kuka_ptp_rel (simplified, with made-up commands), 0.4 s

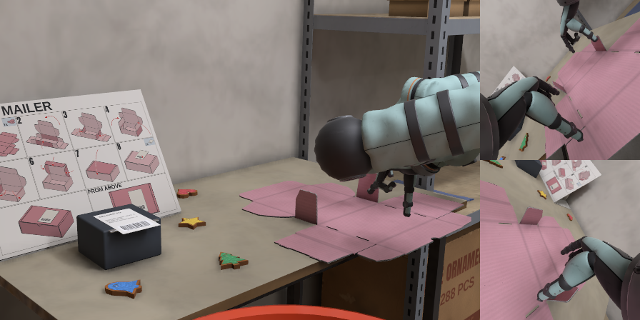R joints 77 44 -72 89 74 -61 57, 584 -67 96, 1 0 -100, 87 49 1, 55, tips 12 -7 104, 13 85 105, 5 37 63. L joints 67 47 -78 132 51 -113 132, 435 80 95, 25 -2 -97, -97 5 -25, 54, tips 13 7 104, 12 -84 105, 5 -36 62. Torso joints 238. Base. Camera -223 1102 471, 70 -67 -25, -68 -73 1

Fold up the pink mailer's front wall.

R: PTP_REL {A1 -0.02, A2 -0.54, A3 -0.02, A4 -1.35, A5 0.48, A6 0.46, A7 -1.11}
R: GRIP(54.5)
L: PTP_REL {A1 0.17, A2 -0.02, A3 -0.04, A4 -0.86, A5 -0.22, A6 1.17, A7 -0.73}
L: GRIP(54.3)
SET_base({forward -48.8, left 0.7, turn_left 0.20})
